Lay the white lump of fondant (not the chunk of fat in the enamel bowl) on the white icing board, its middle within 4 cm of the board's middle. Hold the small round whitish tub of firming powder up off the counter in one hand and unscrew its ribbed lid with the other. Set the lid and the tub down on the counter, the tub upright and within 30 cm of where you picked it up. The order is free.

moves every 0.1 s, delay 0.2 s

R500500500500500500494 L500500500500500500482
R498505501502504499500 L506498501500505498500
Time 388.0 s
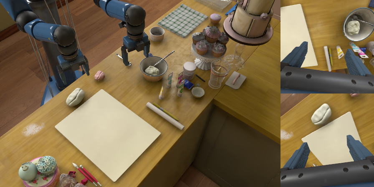C552 R432720445500600500587500549094e378687498 L497714466499600500587501549094e460678533

R495514502506511498500 L516494503500512496500
R492524502510518497500 L528490505502520494500
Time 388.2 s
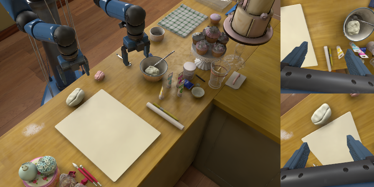C552 R432721445500600500587500549094e378687498 L497714466500600500588500548094e460678533

R490531504513524497500 L538487507503527491500
R489533505514527497500 L543485509505530490500
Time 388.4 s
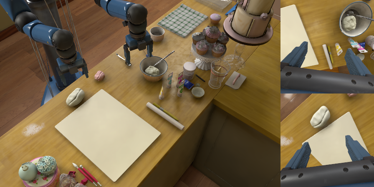C552 R431725445502600506592496539088e376687497 L502712467503600500593497538091e461678533

R489531506515528497500 L543484511506531490500
R489528508516528498500 L542482512508531491500
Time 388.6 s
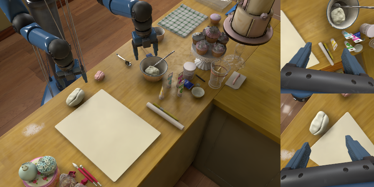C552 R429732446506599516598491519088e374689496 L511709469510599502598489516076e463675532

R490525508516527499500 L541482514510531491500
R490523508516527500500 L541481516511531491500
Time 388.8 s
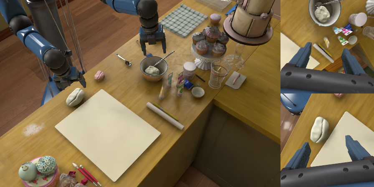C552 R426739447513596525599488497088e370690495 L521706471518598503598482492076e466673533

R490522508517527501500 L540481517513530491500
R492518507515524501500 L539479518515529492500
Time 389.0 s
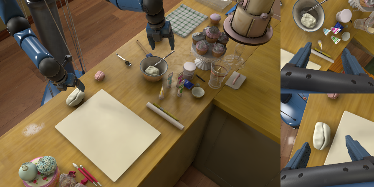C552 R424746450521591535595490470088e365692494 L532701476527596506590477462076e471669533

R495513506512519501500 L538479519516529494500
R496508504508511500500 L538477520517528494500
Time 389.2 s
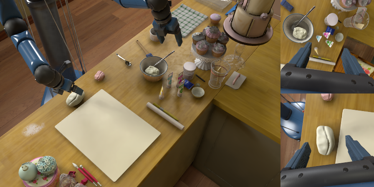C552 R422750451527587542587496451088e362693494 L540696479534593510578478441076e473667533

R499502502503504500500 L536477521518527495500
R500500500 L531479520517524496500
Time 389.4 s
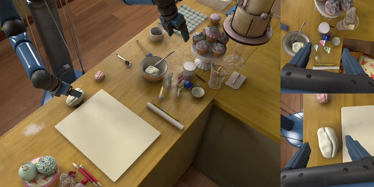C552 R421752452531584545582500443088e361694494 L549692484541590513562483423076e476664534

L524484516515519497500
L515490510510511498500
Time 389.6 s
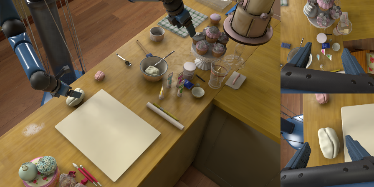C552 R421752452531584545582500442088e361694494 L555688487545588516550491414076e478663534

L505495504504504499500
hold
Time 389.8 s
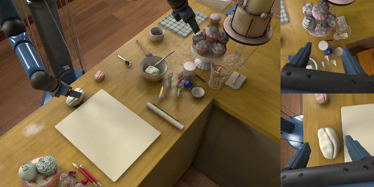C552 R421752452531584545582500442088e361694493 L559685491548585519538499408076e479661535

hold
hold
